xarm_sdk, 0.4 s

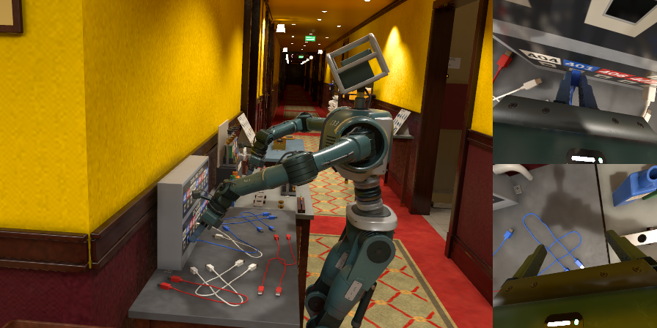R 456 -266 159, 34 0 -94, 1 -100 1, 110. L 581 294 85, 57 0 -82, 0 -100 0, 15. Base. Camera 289 1739 645, 8 -98 -20, -99 -9 4
right.set_servo_cartesian([455.9, -266.5, 159.2, 179.6, -19.8, 0.7])
right.set_gripper_position(850)
left.set_servo_cartesian([580.6, 294.1, 84.6, -179.9, -34.8, 0.1])
left.set_gripper_position(115)
base.move(0.0, 0.0, 0.0)

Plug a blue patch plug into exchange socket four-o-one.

right.set_servo_cartesian([457.6, -266.4, 157.9, 179.6, -19.6, 0.7])
left.set_servo_cartesian([585.6, 294.3, 84.6, -179.9, -35.7, 0.1])
left.set_gripper_position(0)
base.move(0.1, 0.0, 0.0)
